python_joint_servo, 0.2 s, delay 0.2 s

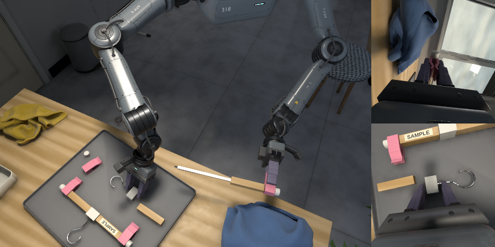R joints 79 58 -98 76 -59 -29 -26, 588 -532 785, 32 -38 -87, -75 -66 0, 42. L joints 60 6 -100 60 36 -22 -19, 707 -118 877, 88 -48 0, 1 3 100, 21. Torso joints 332. Camera 985 -420 1630, -59 11 -80, 23 97 -3
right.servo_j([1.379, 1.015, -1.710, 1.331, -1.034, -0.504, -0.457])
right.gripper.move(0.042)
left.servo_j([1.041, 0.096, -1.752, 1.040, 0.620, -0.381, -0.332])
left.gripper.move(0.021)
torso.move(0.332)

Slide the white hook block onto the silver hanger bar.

right.servo_j([1.379, 1.014, -1.710, 1.329, -1.034, -0.504, -0.458])
right.gripper.move(0.002)
left.servo_j([1.040, 0.095, -1.751, 1.038, 0.622, -0.380, -0.330])
left.gripper.move(0.000)
